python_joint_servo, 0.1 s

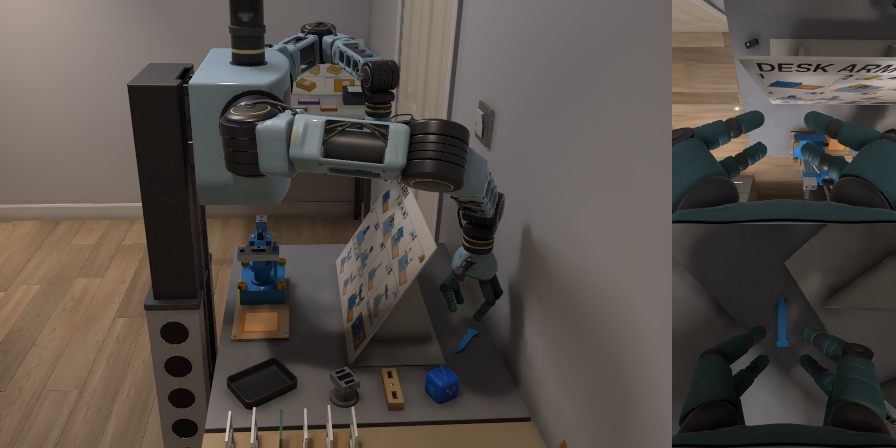R joints 94 21 -127 85 -81 55 96, 485 -110 891, -1 0 -100, -80 60 1, 35, tips 19 -26 131, 19 25 131, -19 26 131, -19 -26 131. L joints 108 67 -106 140 -85 85 -19, 324 200 1070, 0 0 -100, 0 -100 0, 34, tips 18 25 109, 19 -25 110, -19 -25 110, -19 25 109. Torso joints 793. Base. Camera 134 -1141 1572, 7 90 -43, 100 -7 2
right.servo_j([1.642, 0.369, -2.217, 1.482, -1.419, 0.968, 1.683])
right.gripper.move(0.035)
right.move_thumb(0.019, -0.026, 0.131)
right.move_index(0.019, 0.025, 0.131)
right.move_middle(-0.019, 0.026, 0.131)
right.move_ring(-0.019, -0.026, 0.131)
left.servo_j([1.884, 1.171, -1.850, 2.440, -1.488, 1.484, -0.325])
left.gripper.move(0.034)
left.move_thumb(0.018, 0.025, 0.109)
left.move_index(0.019, -0.025, 0.110)
left.move_middle(-0.019, -0.025, 0.110)
left.move_ring(-0.019, 0.025, 0.109)
torso.move(0.793)
base.move(0.000, 0.000, 0.000)

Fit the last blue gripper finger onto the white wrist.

right.servo_j([1.508, 0.339, -2.200, 1.374, -1.499, 0.913, 1.673])
right.move_index(0.019, 0.026, 0.131)
left.servo_j([1.884, 1.171, -1.850, 2.441, -1.487, 1.484, -0.325])
left.move_index(0.019, -0.025, 0.109)
left.move_middle(-0.019, -0.024, 0.109)
